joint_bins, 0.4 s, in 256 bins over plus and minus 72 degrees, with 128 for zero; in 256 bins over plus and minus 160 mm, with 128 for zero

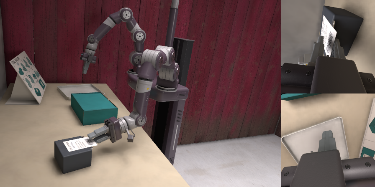R joints 18 3 24 113 24 30 -127, 419 -254 200, 27 13 -96, 96 -3 27, 0. L joints 34 52 29 89 -32 -66 -84, 583 409 83, 96 6 -26, -26 -1 -97, 21. Torso joints 669. Base. Camera 859 1165 551, -51 -80 -30, -86 50 11

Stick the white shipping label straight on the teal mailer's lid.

128 128 128 128 128 128 128 0 128 128 128 128 128 128 128 41 128 128 128 128
